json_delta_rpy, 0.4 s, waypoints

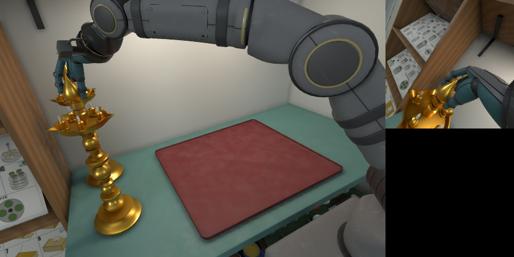R 503 455 1261, 21 35 -91, 85 39 35, 12, tips -3 21 105, 28 53 105, 6 37 59. Base. Camera -20 394 1378, 82 -33 -47, -42 -90 -10

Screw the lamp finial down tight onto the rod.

{"arm": {"position": {"x": 0.0, "y": -0.1, "z": 0.1}, "rotation": {"roll": 0.1, "pitch": -0.1, "yaw": 0.0}, "grip": 0.00, "thumb": {"thumb_x": 11.8, "thumb_y": 9.8, "thumb_z": -0.1}, "index": {"index_x": -7.9, "index_y": -10.3, "index_z": -3.5}, "middle": {"middle_x": 0.0, "middle_y": 0.0, "middle_z": -0.3}}, "base": {"forward": 0.0, "left": -0.1, "turn_left": 0.0}}
